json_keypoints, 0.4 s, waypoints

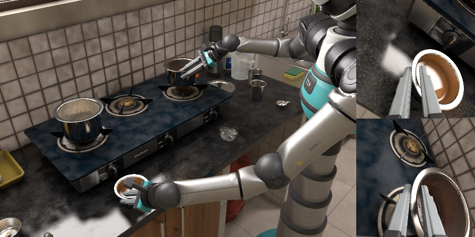R 441 -407 222, 81 -4 -58, 33 -80 51, 16. L 608 108 42, 64 -50 -59, -22 -85 48, 13. Camera 405 828 804, 4 -84 -54, -100 -4 -2
{"right": {"points": [343.2, -402.7, 291.7, 435.1, -392.6, 213.0, 446.9, -421.6, 231.5]}, "left": {"points": [531.7, 168.3, 112.0, 604.4, 94.2, 49.6, 611.7, 121.8, 33.9]}}

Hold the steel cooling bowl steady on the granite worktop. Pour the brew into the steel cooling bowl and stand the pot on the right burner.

{"right": {"points": [344.0, -408.3, 275.2, 439.4, -408.7, 201.7, 445.3, -424.7, 212.1]}, "left": {"points": [531.5, 168.8, 111.3, 604.6, 96.3, 48.0, 611.0, 120.0, 34.4]}}
